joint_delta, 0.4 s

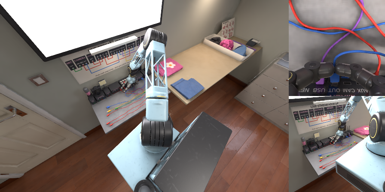R joints 49 64 24 93 -33 26 -92, 682 -351 31, 11 7 -99, 11 99 8, 0, tips 0 -17 157, 30 126 155, 0 6 160, -30 126 156. Torso joints 632. Base. Camera -10 150 994, 41 -42 -81, -72 -69 0

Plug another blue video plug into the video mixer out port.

R504503503500500506493500t500503499i500500500m500496498r500502498 B500500501
